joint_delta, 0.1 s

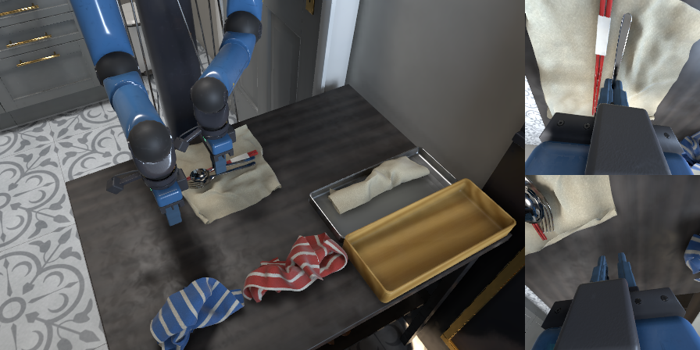R joints 1 20 86 0 -106 -92, 556 -229 65, 0 0 -100, 100 0 0, 21. L joints -38 19 83 0 -102 128, 451 -74 38, 0 0 -100, 100 0 0, 5. Torso joints 650. Base. Camera 1104 -284 790, -58 30 -76, 46 89 -1

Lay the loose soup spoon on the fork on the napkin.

L499501489501511501497 B500500500
